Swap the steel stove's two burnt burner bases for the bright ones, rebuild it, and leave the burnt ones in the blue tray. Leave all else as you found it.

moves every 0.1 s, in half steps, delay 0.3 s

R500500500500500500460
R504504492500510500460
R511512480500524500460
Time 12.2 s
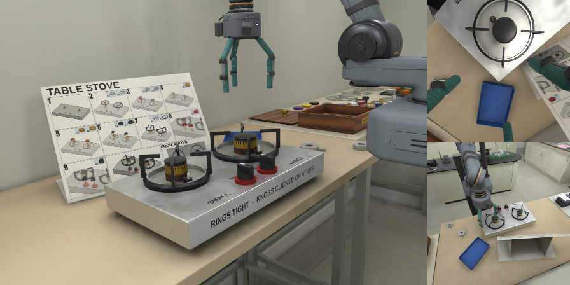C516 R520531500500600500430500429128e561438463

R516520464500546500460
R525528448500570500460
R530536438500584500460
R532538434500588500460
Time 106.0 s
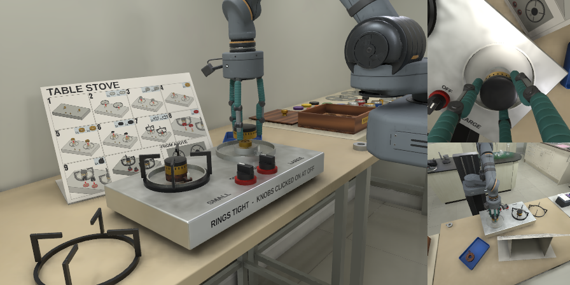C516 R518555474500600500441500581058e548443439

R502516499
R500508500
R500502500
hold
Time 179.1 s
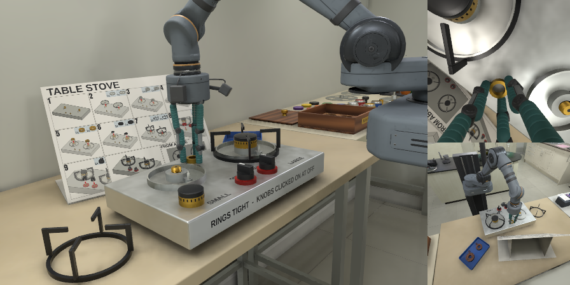C516 R484565460500600500567500425031e525454441

R491462462500442500500e510486469
R484472438500422500500e503490459
R480480419502414499500
R479484414502412499500
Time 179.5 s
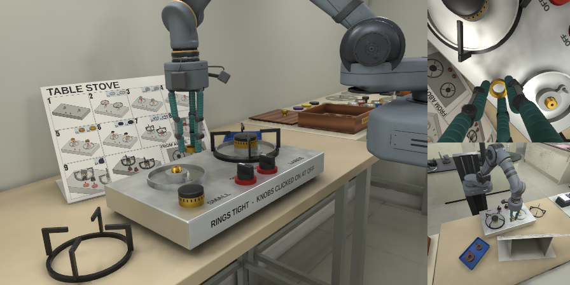C516 R483557458500600500578500438031e528450440

R481490421500412500500
R484498428498414501500
R489510449498426501500
R494516470498444501500
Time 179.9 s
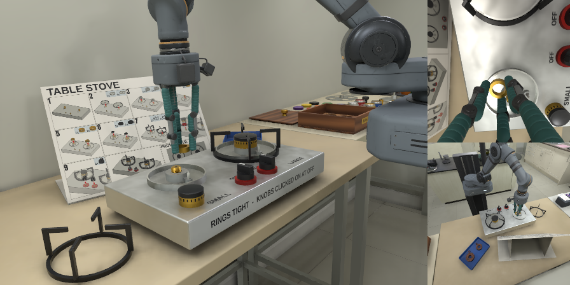C516 R479552441500600501600500497031e528449430

R496512488497470500500
R499504498500490500500
hold
R500498500500500500500
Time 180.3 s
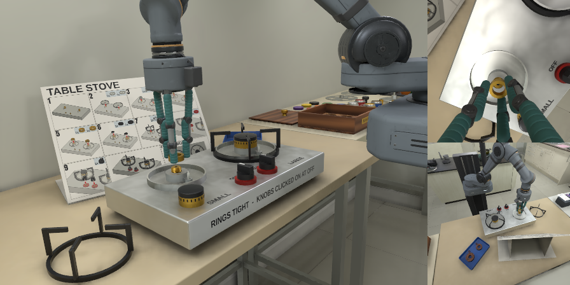C516 R477554432500600500589500545031e527449425

R500500500
hold
R500500500
hold
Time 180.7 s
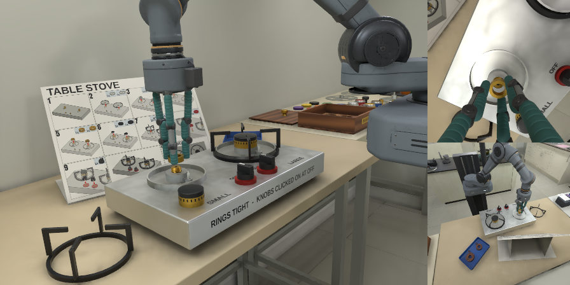C516 R477554432500600500589500546031e526449425

R500506500
R498520501
R498526501
R500522500
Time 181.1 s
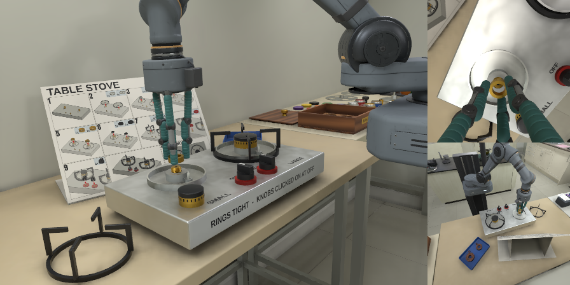C516 R477555432500600500589500546031e526449425

R502512499
hold
hold
R500502500500508500500
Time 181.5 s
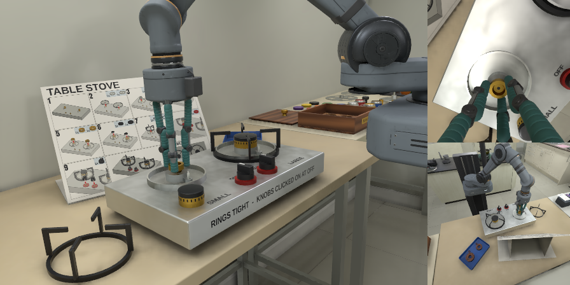C516 R477559432500600500589500546032e524451426

R500502500500518500500
R500502500500534500500
R500502500500548500500
R500502500500556500500
